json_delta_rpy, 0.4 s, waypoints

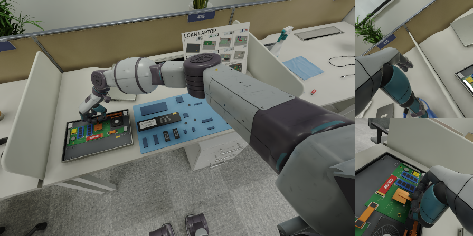R 685 272 769, -15 4 -99, -1 100 4, 0, tips 24 46 134, 28 69 136, 9 56 79. L 641 580 1021, 0 0 -100, -100 0 0, 119, tips 21 13 152, 30 -130 154, 6 -130 154. Base. Head -17 58. Camera 180 -20 1434, 51 -15 -85, -29 -96 0

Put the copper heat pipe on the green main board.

{"right": {"position": {"x": 0.8, "y": 0.4, "z": -4.9}, "rotation": {"roll": -0.1, "pitch": 0.0, "yaw": -0.1}, "thumb": {"thumb_x": 0.6, "thumb_y": 9.2, "thumb_z": -5.5}, "index": {"index_x": 0.8, "index_y": -8.8, "index_z": -5.1}, "middle": {"middle_x": 0.0, "middle_y": 0.0, "middle_z": -0.1}}, "left": {"position": {"x": 0.2, "y": 0.5, "z": 0.5}}, "base": {"forward": 0.0, "left": 0.5, "turn_left": 0.0}}
